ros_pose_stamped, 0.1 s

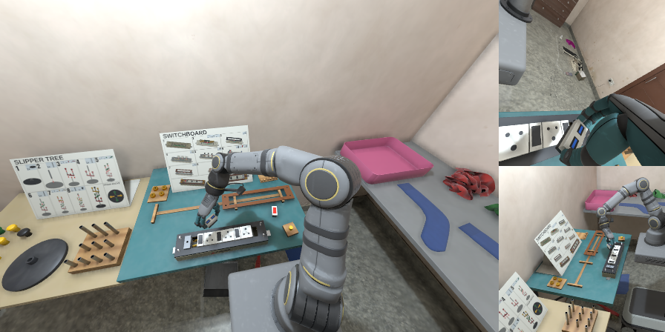R 333 228 150, 1 0 -100, -65 76 -1, 42, tips 13 13 104, 18 67 105, 3 67 105. Base. Head -10 44. Camera 21 145 695, 71 -12 -69, -17 -98 0
pose: {position: {x: 0.3326, y: 0.2283, z: 0.1498}, orientation: {x: -0.348, y: 0.937, z: -0.001, w: 0.007}}
gripper: {position: 0.0417}
thumb: {thumb_x: 0.0131, thumb_y: 0.0127, thumb_z: 0.1043}
index: {index_x: 0.0177, index_y: 0.0669, index_z: 0.1051}
middle: {middle_x: 0.0033, middle_y: 0.0671, middle_z: 0.1054}
base: {forward: 0.0000, left: 0.0000, turn_left: 0.000}
head: {pan: -0.173, tilt: 0.766}

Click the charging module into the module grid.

pose: {position: {x: 0.3220, y: 0.1540, z: 0.1305}, orientation: {x: -0.532, y: 0.847, z: 0.000, w: -0.001}}
gripper: {position: 0.0272}
thumb: {thumb_x: 0.0140, thumb_y: 0.0305, thumb_z: 0.1012}
index: {index_x: 0.0169, index_y: 0.0547, index_z: 0.1033}
middle: {middle_x: 0.0036, middle_y: 0.0597, middle_z: 0.1039}
base: {forward: 0.0000, left: -0.0001, turn_left: 0.000}
